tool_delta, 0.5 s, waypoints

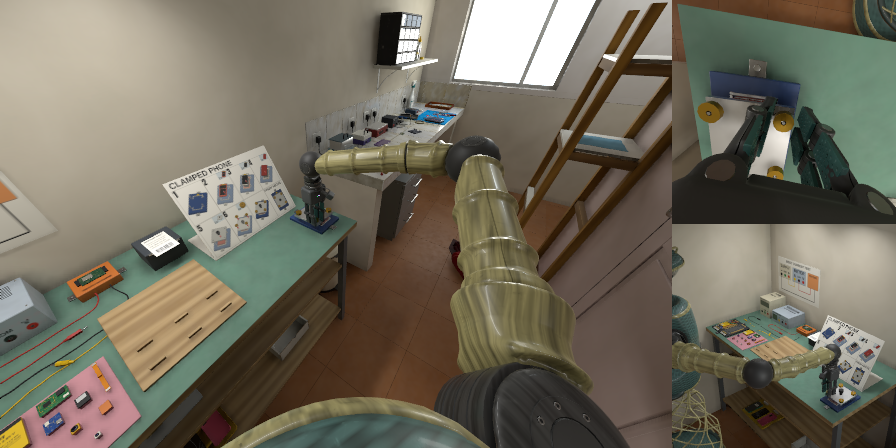R -84 577 764, 0 100 0, -69 0 -73, 31. Base. Camera 635, 0 62 78, 100 0 0

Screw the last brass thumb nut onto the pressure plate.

R500500500500500500479 B500500500
